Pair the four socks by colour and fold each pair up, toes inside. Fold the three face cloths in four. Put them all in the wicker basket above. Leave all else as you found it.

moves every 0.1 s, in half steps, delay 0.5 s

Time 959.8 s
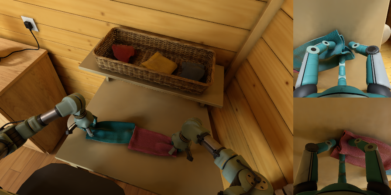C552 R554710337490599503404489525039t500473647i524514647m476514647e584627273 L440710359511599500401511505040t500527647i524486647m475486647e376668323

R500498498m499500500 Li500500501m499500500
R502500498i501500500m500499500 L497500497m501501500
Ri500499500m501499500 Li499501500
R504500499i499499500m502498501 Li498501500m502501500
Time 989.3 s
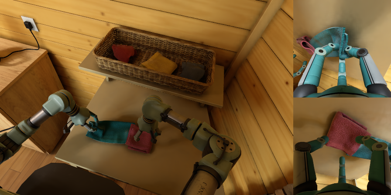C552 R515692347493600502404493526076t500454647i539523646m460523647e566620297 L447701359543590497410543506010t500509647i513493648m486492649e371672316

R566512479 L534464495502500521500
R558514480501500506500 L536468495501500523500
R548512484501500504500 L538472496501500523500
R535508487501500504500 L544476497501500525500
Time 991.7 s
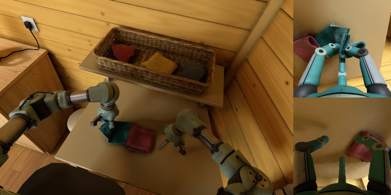C552 R541697339484599505405483525076t500454647i539523646m460523647e583625275 L468686357493600500400493506010t500510648i512493648m487493649e404642345

L540506494501500523500
L546510494501500525500e587458502
L546510494503500525500e593464496
L542512495504500521500e586474490
L536514495506500520500e580490482
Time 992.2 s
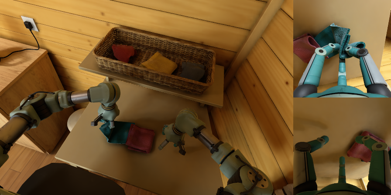C552 R541697339484599505405483525076t500454647i539523646m460523647e583625275 L469686357491600501401491506010t500510648i512493648m487493649e406641345

L533516497507500516500
L532518495507502516500
L530518494507502514500
L526518493507502514500
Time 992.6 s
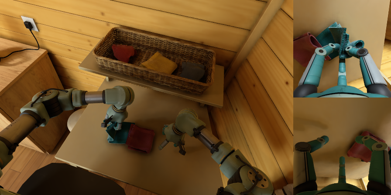C552 R541697339484599505405483525076t500454647i539523646m460523647e583625275 L476688357478598501403478506010t500510648i512493648m487493649e419635346

L519512496506500510500
L513508497
L507502497502500502500
L500500498
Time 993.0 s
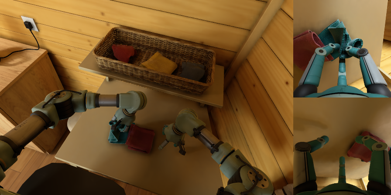C552 R541697339484599505405483525076t500454647i539523646m460523647e583625275 L482691356468595504406468506010t500510648i512493648m487493649e431633343

hold
hold
hold
hold
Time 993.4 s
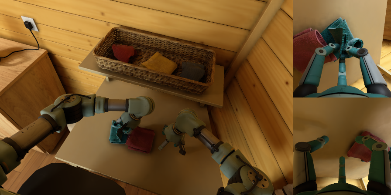C552 R541697339484599505405483525076t500454647i539523646m460523647e583625275 L486694356462592507408461505010t500510648i512493648m487493649e439634340

hold
L497496497
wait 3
L500500498502500502500
L505502497
L511506496503500505500
L513508497503500507500
L515508497503500507500
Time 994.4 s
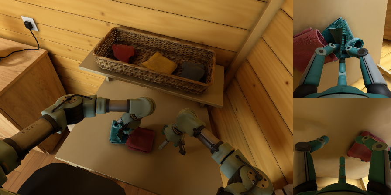C552 R541697339484599505405483525076t500454647i539523646m460523647e583625275 L486694356461592507408461505010t500510648i512493648m487493649e440634339

L513506497503500505500
hold
L501500496
hold
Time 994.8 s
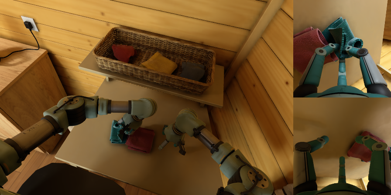C552 R541697339484599505405483525076t500454647i539523646m460523647e583625275 L487695356459591508409459505010t500510648i512493648m487493649e442634338

hold
hold
L498496498t500503499i499500499m502501498
L500498498500500498500t500513498i507496498m494496497
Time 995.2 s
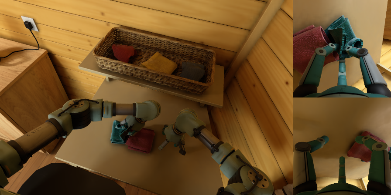C552 R541697339484599505405483525076t500454647i539523646m460523647e583625275 L490697355457590509410456504010t500510648i512493648m487493649e446635335

L504498499499500496500t500524497i517490498m485491497
L506498499499500494500t500526498i525485497m477486497
L506498499499500494500t500516500i517490500m484490500
L506498499500500492500t500506501i508496501m492495501
L509498498500500490500i501500501
L511498498499500487500
